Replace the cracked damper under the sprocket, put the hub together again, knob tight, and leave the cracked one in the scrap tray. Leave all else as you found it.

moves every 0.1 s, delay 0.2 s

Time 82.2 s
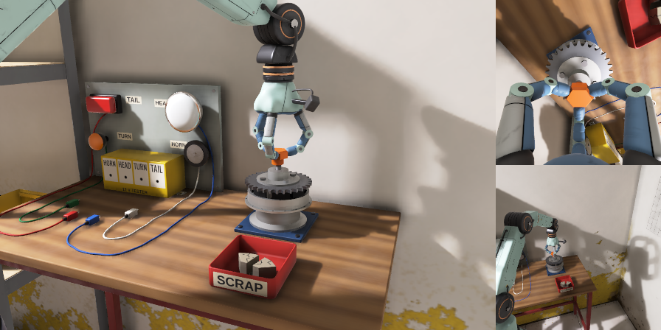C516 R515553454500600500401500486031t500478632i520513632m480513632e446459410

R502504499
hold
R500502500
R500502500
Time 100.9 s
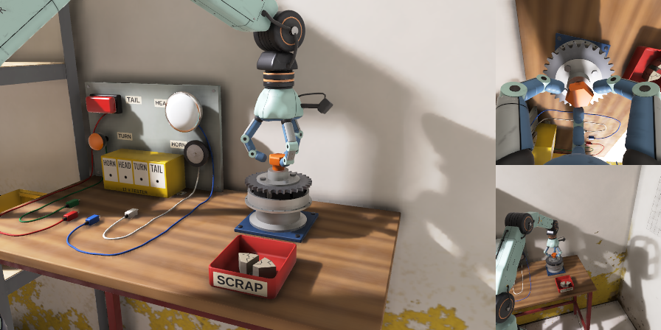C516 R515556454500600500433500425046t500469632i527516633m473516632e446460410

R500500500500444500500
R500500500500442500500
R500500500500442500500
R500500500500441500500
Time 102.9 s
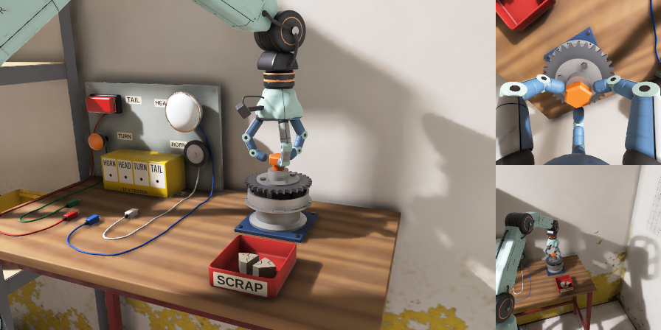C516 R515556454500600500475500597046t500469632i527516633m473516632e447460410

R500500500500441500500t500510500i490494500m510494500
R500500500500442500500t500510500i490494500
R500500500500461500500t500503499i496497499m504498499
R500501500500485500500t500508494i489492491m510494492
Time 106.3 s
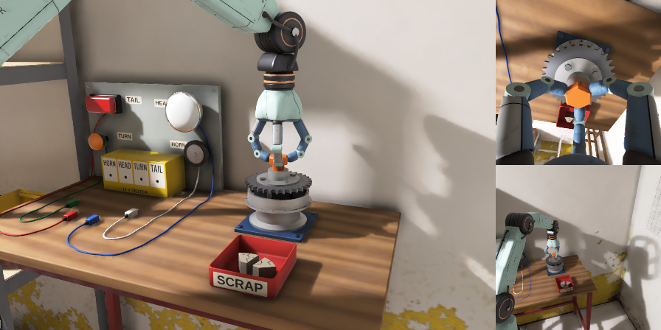C516 R515557453499600500575501434036t500474632i524512632m480515631e447460410

R500498502500531499500i476492484
R500497501500532499500t500516489i476495485m516479484
R500497501501532500500i475497485m514478485
R500497501501532500500i474498485m513477485
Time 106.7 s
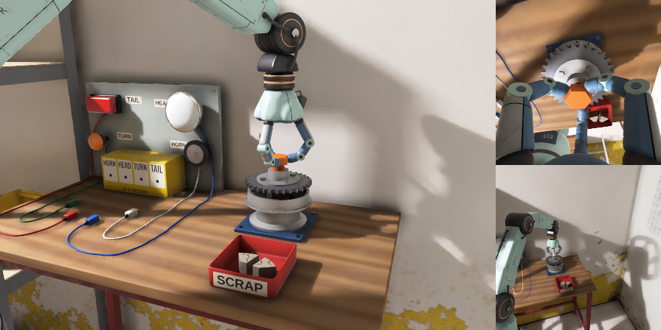C516 R515557454500600500532500405032t500477631i524504631m484518630e447460410

R500497501500533499500
R500497501500532499500i473500484m513476484
R500497500500524500500
R500497500500517500500i472502484m513474483
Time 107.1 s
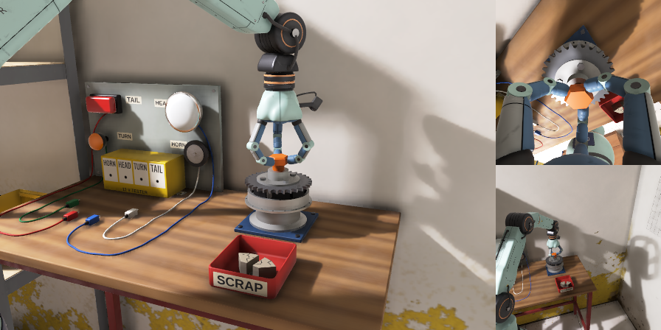C516 R515557454500600500491500400032t500477631i524504631m484518631e447460410

R500497500500513499500
R500497500500512499500i472504484m512473482
R499497500500512500500
R499497500500513500500
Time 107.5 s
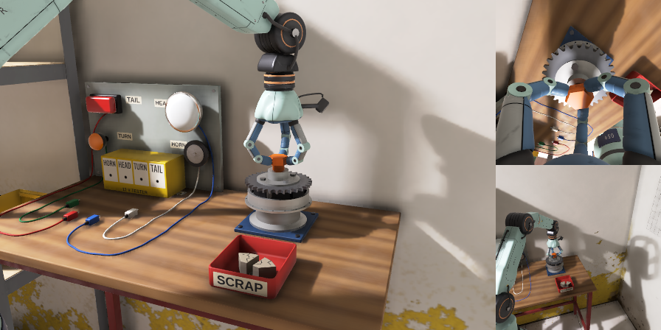C516 R515557454500600500466500406032t500477631i523504631m483518631e447460410

R499497501500513500500i473503484m513473481
R499497501500512500500
R499497501500512500500
R500500500500497500500t500516488i472505484m513472480
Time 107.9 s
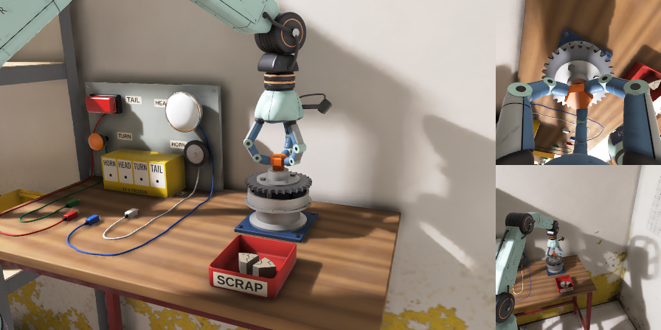C516 R515557454500600500451500413031t500477631i522506631m482517631e447460410

hold
hold
Ri477499485m515474481
hold
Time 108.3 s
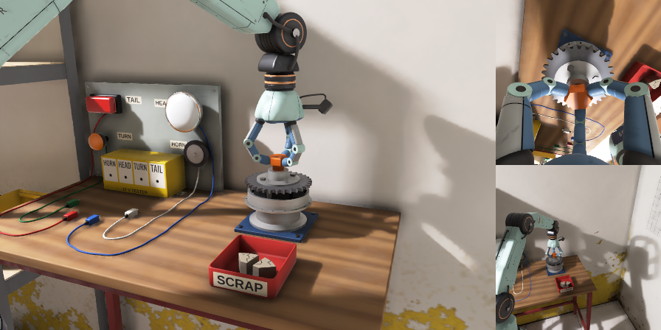C516 R516557453500600500452500412031t500477631i519512631m480514631e447461410

R500500500500500500500
hold
hold
hold
R500500500500500500500
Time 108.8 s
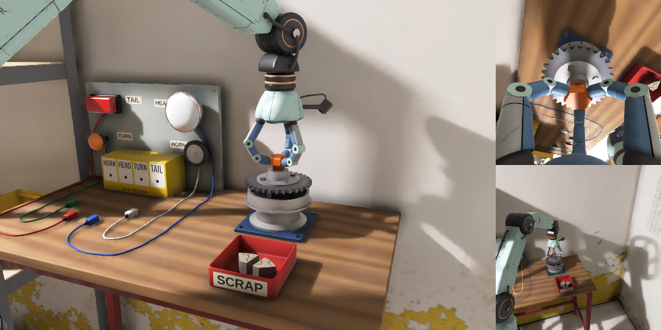C516 R516557453499600501454500411031t500477631i518512631m479514631e447461410

hold
Ri479499487
hold
Rt500513492i485496490m515481485
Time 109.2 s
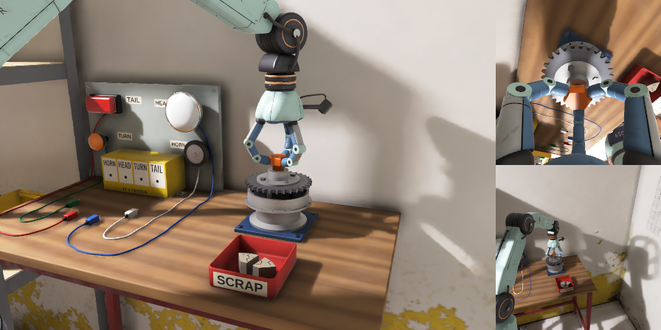C516 R516557453499600501456500410031t500477631i517513631m479513631e447461410

Rt500504498i494499498m506494497
Rt500499500i501500500m499500500
Rt500497500i502502500m497501500
Rt500495500i503503500m495501500
Rt500493500i507504500m494502501
Rt500495501i507503501m494502502
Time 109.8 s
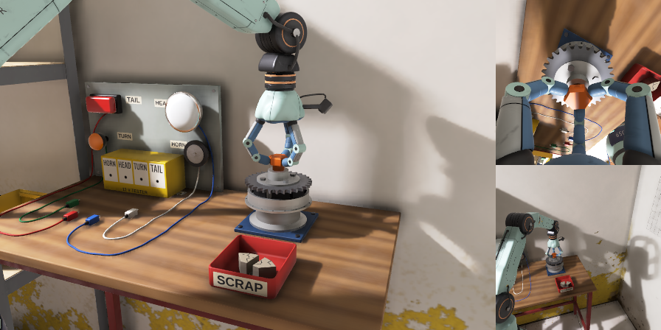C516 R516557453499600501455500411035t500474631i520513631m477515632e447461410

Ri505501501m498501501
R500498500500501500500t500497503i508503507m495503506
R499486500500504500500t500493510i509504512m491505512
R497473500t500490512i510505512
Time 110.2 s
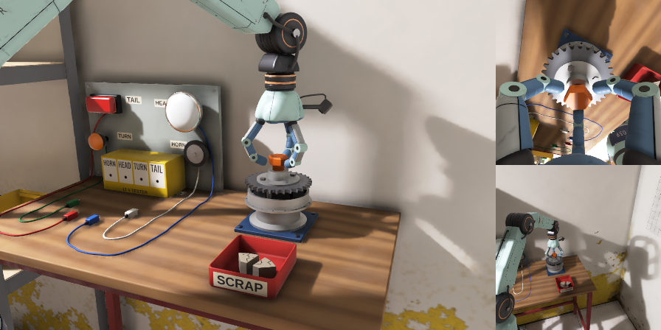C516 R516557453499600501454500411047t500469632i526516632m472516633e447461410

R490462495
R483458490
R476461485499500500500m500500501
R471466481
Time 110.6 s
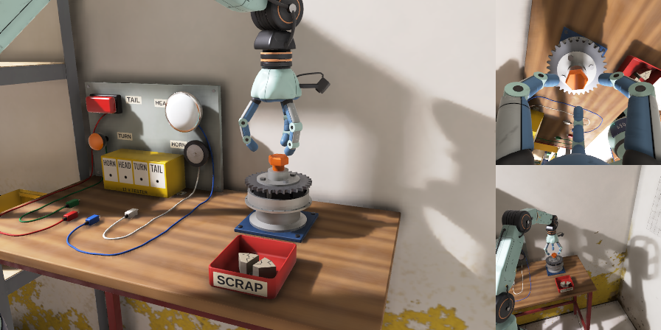C516 R512542451500600501451501413069t500459645i537522645m463522645e441453406

R474474483t500498500
R481481488
R490491494
hold
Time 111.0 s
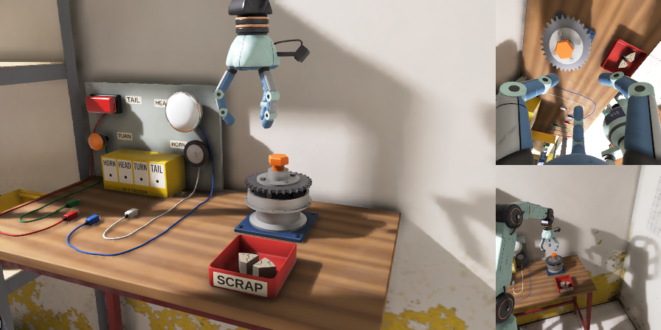C516 R502531445500600500451500413070t500458645i537522645m463522645e431445401

hold
R501500500500499500500
R500500500
hold
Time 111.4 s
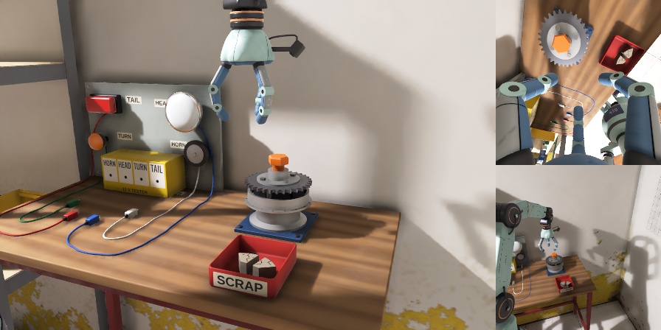C516 R501530444500600500452500413070t500457645i537522645m463522645e429443399

hold
hold
hold
hold
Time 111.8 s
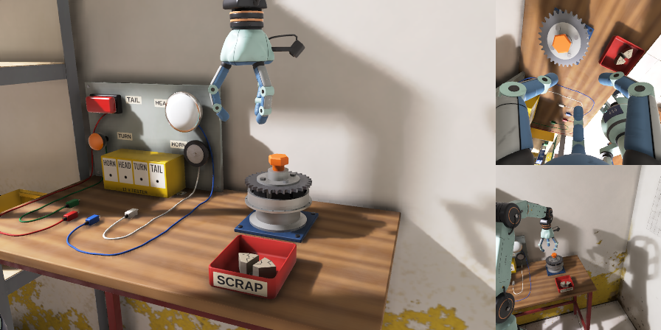C516 R500530444500600500452500412070t500457645i537522645m463522645e429443399

hold
hold
hold
hold
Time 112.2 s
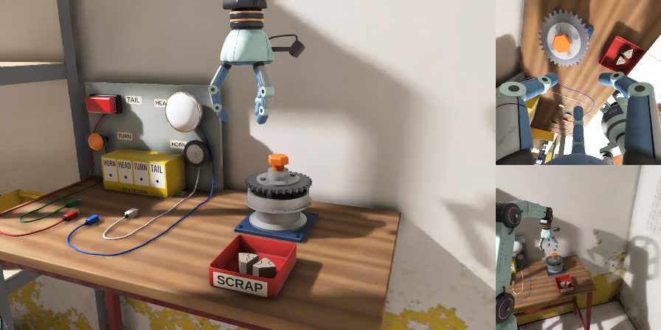C516 R500530444500600500452500412070t500457645i537522645m463522645e429443399

done
